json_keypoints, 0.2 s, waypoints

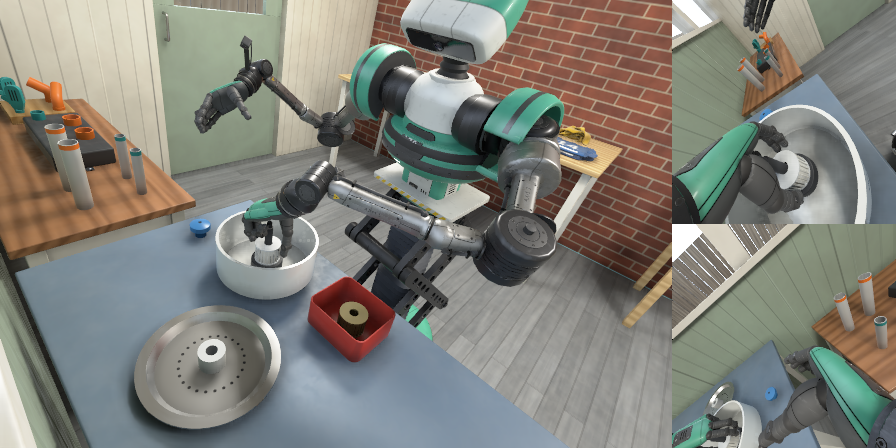R 450 -337 216, 34 86 -38, 87 -45 -23, 96, tips 15 -12 123, 21 106 124, 4 106 125, -13 107 122, -28 104 102. L 496 -18 64, 0 0 -100, -29 96 0, 66, tips 15 -6 124, 24 -87 126, 6 -87 126, -10 -41 63, -22 -39 56. Camera 821 488 533, -59 -59 -55, -77 62 16
{"right": {"points": [409.0, -439.6, 262.0, 400.0, -310.7, 229.4, 500.4, -362.5, 203.0], "thumb": [14.9, -12.0, 123.1], "index": [21.1, 105.6, 124.2], "middle": [3.9, 106.3, 125.3], "ring": [-12.6, 106.7, 121.6], "little": [-28.1, 104.3, 102.2]}, "left": {"points": [495.7, -18.0, 183.8, 483.7, 23.5, 63.9, 508.6, -58.6, 63.7], "thumb": [14.9, -6.3, 124.2], "index": [23.6, -87.1, 125.6], "middle": [6.2, -87.0, 125.5], "ring": [-9.9, -40.7, 63.0], "little": [-21.6, -39.2, 55.8]}}

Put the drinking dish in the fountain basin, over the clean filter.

{"left": {"points": [495.5, -18.3, 194.2, 483.3, 24.1, 74.3, 508.8, -60.0, 74.1], "thumb": [15.0, -5.6, 124.2], "index": [23.6, -88.3, 125.6], "middle": [6.2, -88.7, 125.5], "ring": [-9.9, -40.8, 64.9], "little": [-21.3, -39.2, 57.0]}}
